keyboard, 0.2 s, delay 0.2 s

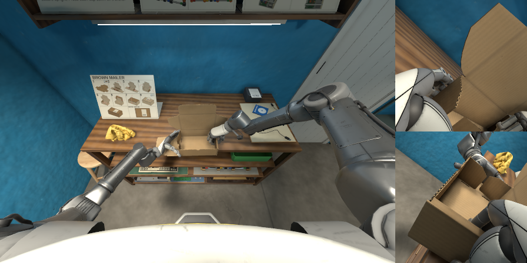R 110 707 451, 0 100 0, -100 0 0, 5, tips 17 40 131, 23 60 131, 6 62 131, -11 65 130. L -94 684 439, 100 8 -1, 0 -1 -100, 104, tips 6 34 119, 26 -132 120, 7 -132 123, -11 -132 119. Base. Head 0 52. Camera 1545, 0 79 61, 100 0 0

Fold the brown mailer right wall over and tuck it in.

R> d1 r1 x5 thumb 0 2 -2 index 0 -3 -2 middle 0 -3 -2
